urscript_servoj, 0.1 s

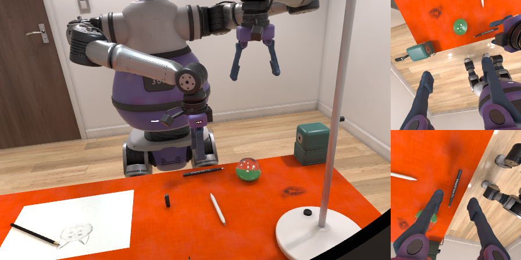R joints 90 -11 -108 55 -79 76 -31, 523 90 82, -1 0 -100, -100 -9 1, 52. L joints 106 47 -93 95 102 -98 49, 505 262 279, 0 0 -100, 0 -100 0, 100. Torso joints 187. Camera 1262 24 498, -90 8 -43, 12 99 -8
servoj([1.5739, -0.1881, -1.8905, 0.9551, -1.3740, 1.3187, -0.5450]) # right
rq_move(122) # right
servoj([1.8581, 0.8140, -1.6284, 1.6557, 1.7805, -1.7048, 0.8518]) # left
rq_move(0) # left
set_torso([0.187])

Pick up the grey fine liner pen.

servoj([1.5648, -0.2043, -1.8951, 0.9334, -1.3802, 1.3091, -0.5217]) # right
